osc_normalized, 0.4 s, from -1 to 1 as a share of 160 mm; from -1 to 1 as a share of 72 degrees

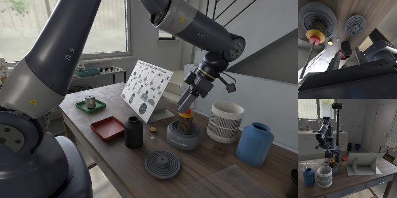R 490 -92 215, -33 35 -88, -74 -67 1, 48. Base. Camera 104 -372 438, 59 70 -40, 77 -64 3

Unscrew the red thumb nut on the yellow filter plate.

[0.285, -0.047, -0.009, -0.002, -0.003, -0.389, 0.12, 0.000, 0.000, 0.000]
